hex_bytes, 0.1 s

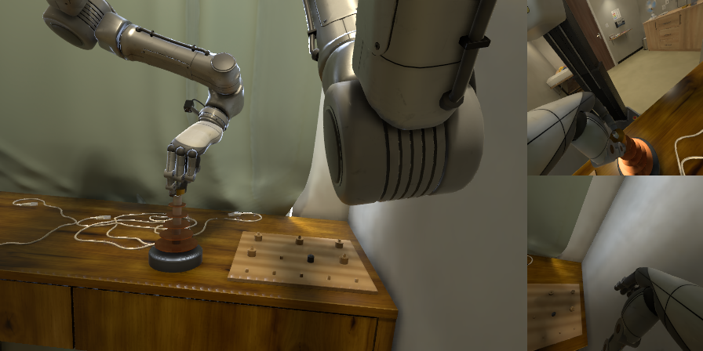R 181 -47 567, 0 100 0, 69 0 73, 104, tips 9 -10 133, 25 112 135, 7 113 135, -11 113 131. L -166 160 657, -17 99 3, 29 2 96, 11, tips 16 -32 134, 16 -69 135, 7 -48 68, -11 -46 60. Camera 323, 1 18 98, 100 -7 0

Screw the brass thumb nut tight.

8008008008008008000008008008008008008008008008008008008007FF7FC800800800800FFF80D8E685A7DA70D873800800800800800800
